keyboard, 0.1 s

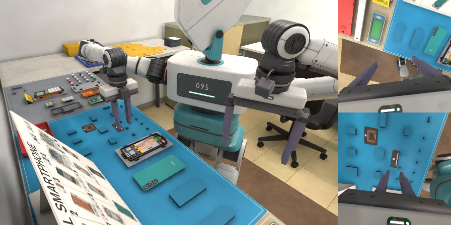R -177 467 692, 1 100 -1, 78 0 62, 35. L 208 342 396, 0 100 0, -90 0 43, 128. Base. Camera 514, 0 52 86, 100 0 0

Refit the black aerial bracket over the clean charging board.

R> a9 f2 w9 e1
